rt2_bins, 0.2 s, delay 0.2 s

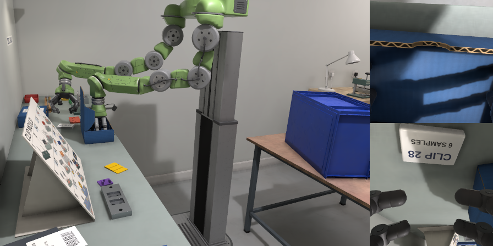R 651 -212 86, 10 57 -81, -98 17 0, 46, tips 19 -31 130, 18 31 131, -18 31 131, -18 -31 131. L 502 -61 14, 1 0 -100, -4 100 0, 126, tips 19 76 146, 18 -74 147, -18 -74 146, -18 75 146. Base. Camera 683 1349 505, -40 -87 -29, -92 40 5

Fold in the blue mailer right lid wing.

0 111 130 128 131 129 135 161 128 128 128 128 128 128 128 128 128 128 128 128 128 128 128 128 128 128 15 127 127 129 128 128 128 128 128 128 128 128 128 128 128 128
